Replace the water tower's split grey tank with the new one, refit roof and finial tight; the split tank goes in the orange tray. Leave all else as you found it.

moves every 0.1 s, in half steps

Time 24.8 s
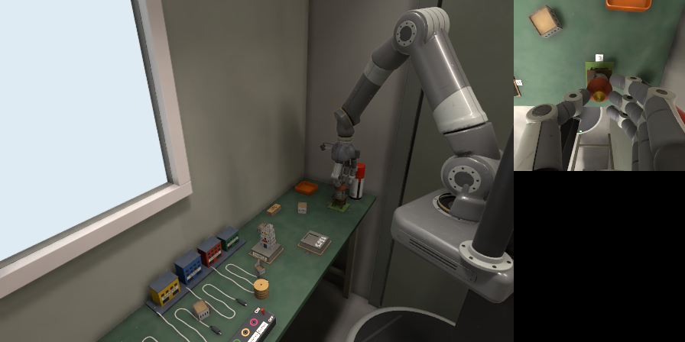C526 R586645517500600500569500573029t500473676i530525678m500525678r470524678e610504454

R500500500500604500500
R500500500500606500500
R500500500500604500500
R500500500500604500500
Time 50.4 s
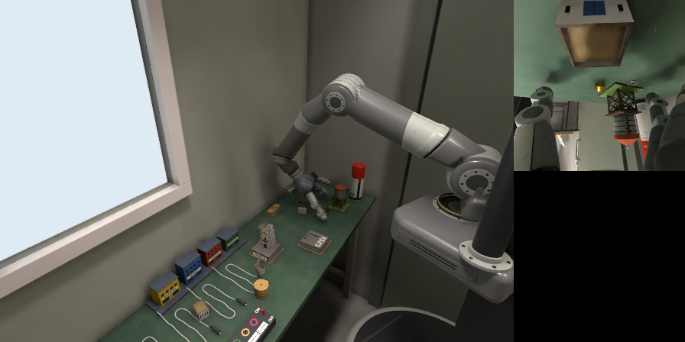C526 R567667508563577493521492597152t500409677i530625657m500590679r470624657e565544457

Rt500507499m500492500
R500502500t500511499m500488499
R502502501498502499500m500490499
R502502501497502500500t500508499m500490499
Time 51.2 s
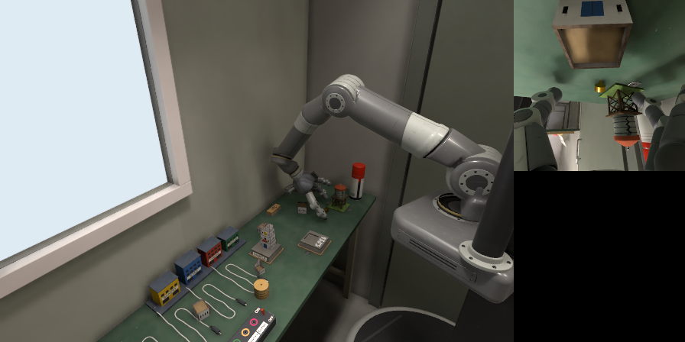C526 R567668508563577491523493597115t500426676i530625657m500565678r470624657e565545458

R502502501499502502500t500508499m500488500
R502502501499502502500t500508499m500488500
Rt500509500m500488500
R502500501500502500500t500509500m500488500
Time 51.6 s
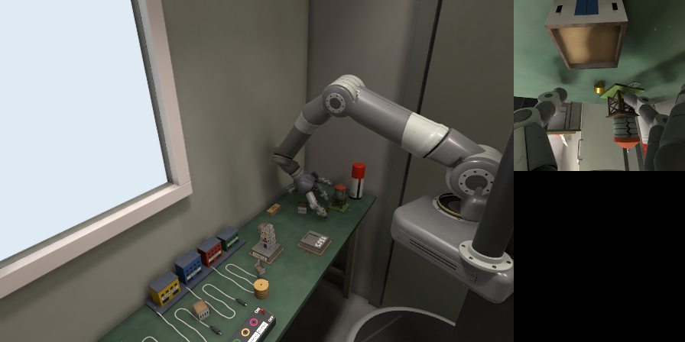C526 R567668508563577489524494597091t500435676i530625657m500550678r470624657e565545459

Rt500510500m500488500
R502500501499502502500t500510500m500488500
Rt500510500m500488500
R500502500497502500500t500510500m500488500
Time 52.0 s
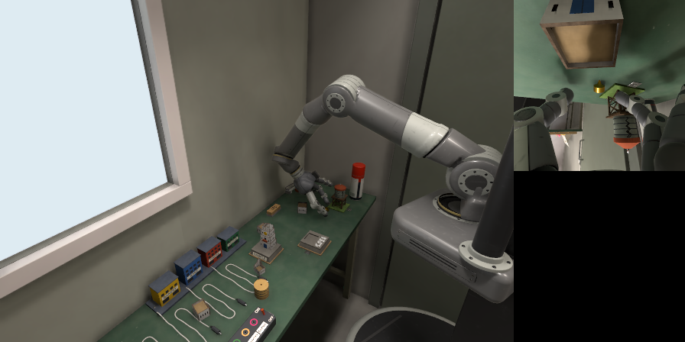C526 R567668508562578488525495597066t500446676i530625657m500535678r470624657e566545460

Rt500512500m500490500
R503502500500502500500t500512500m500495500
R503500500500502500500t500512500m500496500
Rt500512500m500498500
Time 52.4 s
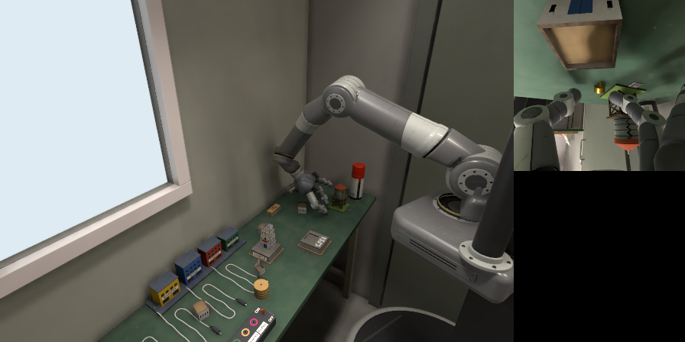C526 R568669508562577486527496596044t500459676i530625657m500526678r470624657e566546461

R502502501499502502500t500512500
Rt500503499m500495499
Rt500511496i500497502m500481493r500495504
R502500501498502499500t500503500i500500499m500499500r500501500
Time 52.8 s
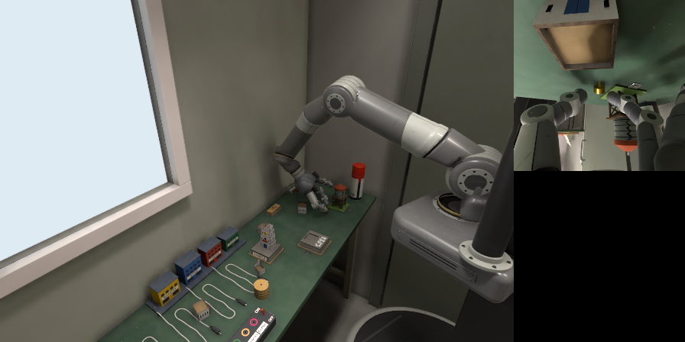C526 R568669508561578485527496596026t500469675i530624658m500519676r470623658e566546461

Rt500511498i500498501m500490497r500497502
R502502501499502502500t500501502i500502498m500511504r500503498
R503506500i500502499m500509502
R504512498
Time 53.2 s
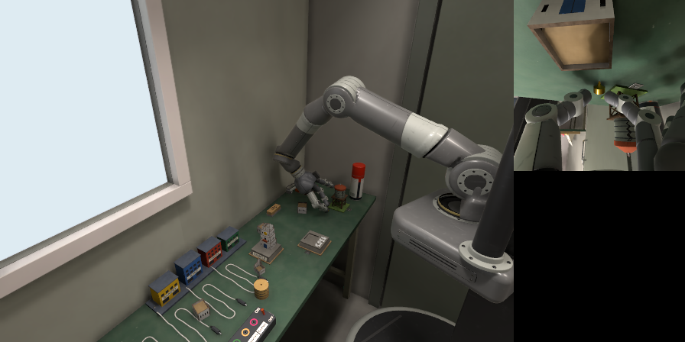C526 R568669509561578484529497596024t500474675i530624657m500521677r470625657e567546462

R501512498
R501510498
hold
R500502500
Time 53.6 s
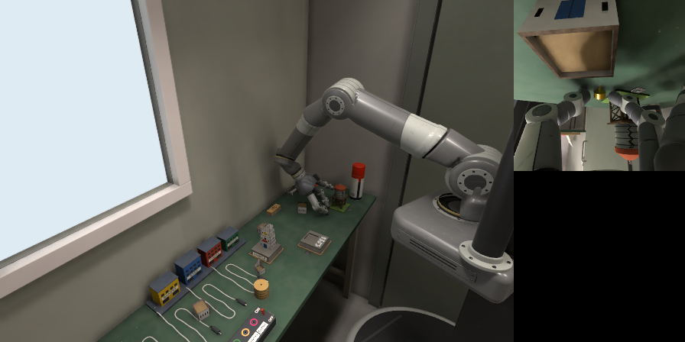C526 R569671508561578484529498596029t500473676i530625657m500525678r470624657e566548462

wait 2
R499502502t500505500m500496500
hold
R499504502t500506500m500496500
Rm500496500
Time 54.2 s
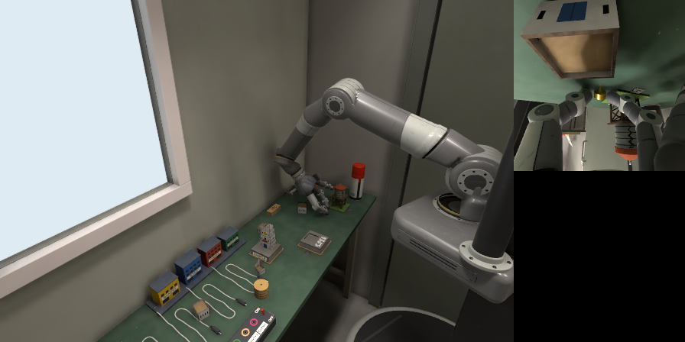C526 R568671508561578483529498596022t500476676i530625657m500521678r470624657e566548463

Rt500508497i500498501m500490497r500499501
Rt500518493i500495504m500476490r500496504
R500502503t500525489i500493506m500467483r500492507
R500498500t500518493i500492506m500476489r500491507
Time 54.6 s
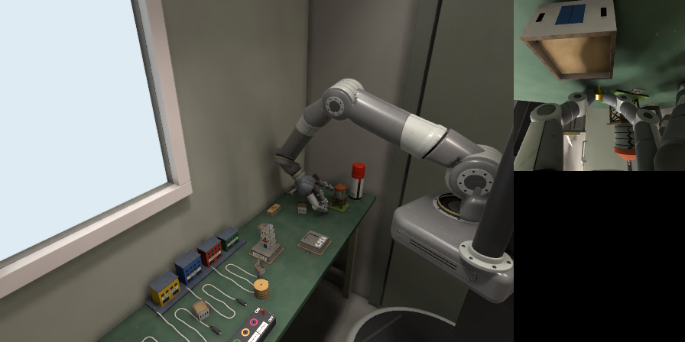C526 R568671509561578484529498596009t500482675i530619662m500514675r470619662e566548463

R501496498t500513495i500492506m500483493r500492506
R503498500t500511496i500492506m500486495r500492506
R500494500t500509497i500492505m500487496r500492505
R498490499t500506498i500492505m500491497r500492505
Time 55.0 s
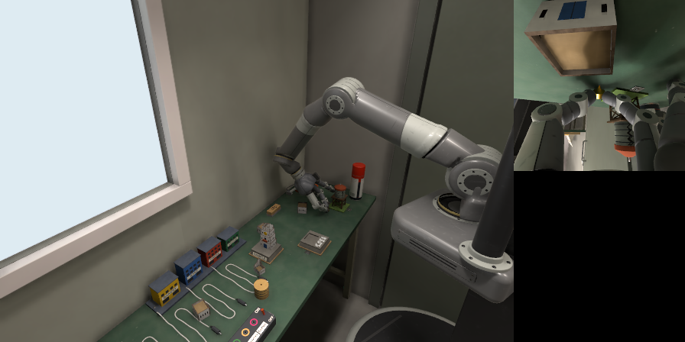C526 R568670508561578484529497596009t500482675i530609669m500515676r470608670e566547462

R498486496500500503500t500501500i500492505m500498499r500494504
R498486496t500499500i500492505m500501500r500496502
R498490499502500501500i500497501m500501500r500500499
Rt500497501i500517489m500504502r500516488
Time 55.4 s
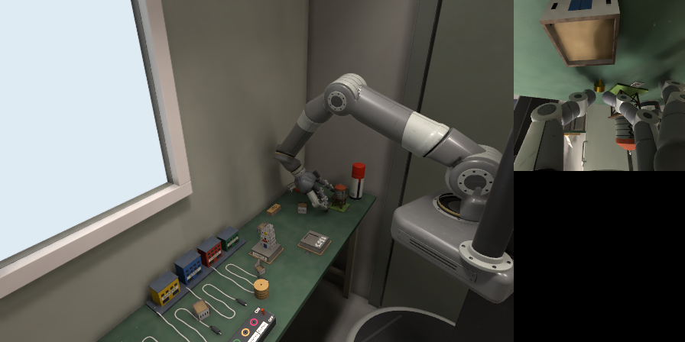C526 R567668508560579484529497596010t500482675i530602673m500515676r470604672e567544461

Rt500498501i500519487r500516489
Ri500517488r500515489
Ri500509492r500509493
hold
